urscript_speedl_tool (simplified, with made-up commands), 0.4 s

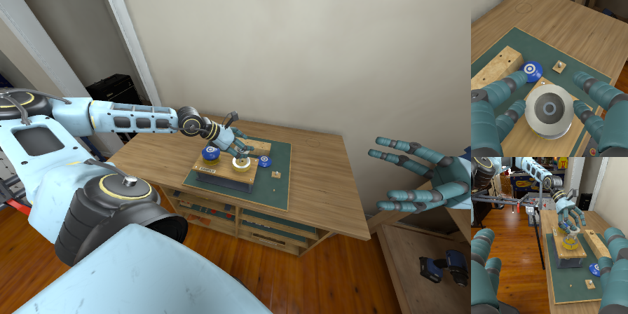R 289 240 188, -91 16 38, 38 -8 92, 112, tips 19 -66 131, 19 66 131, -19 66 131, -19 -66 131. L 32 393 427, 73 64 24, 31 0 -95, 46, tips 19 31 131, 19 -31 131, -19 -34 131, -19 34 131. Camera 610, 0 73 69, 100 0 0

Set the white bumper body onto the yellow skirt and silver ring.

right: speedl(in_tool([0.000, 0.000, 0.000, 0.00, 0.00, 0.00]), a=5)
right: rq_move(0)
right: set_thumb([0.000, 0.000, 0.000])
right: set_index([0.000, 0.000, 0.000])
right: set_middle([0.000, 0.000, 0.000])
right: set_ring([0.000, 0.000, 0.000])
left: speedl(in_tool([-0.048, 0.001, 0.037, 0.00, 0.00, 0.00]), a=5)
left: rq_move(149)
left: set_thumb([0.000, 0.000, 0.000])
left: set_index([0.000, 0.000, 0.000])
left: set_middle([0.000, 0.006, -0.003])
left: set_ring([0.000, -0.005, -0.002])
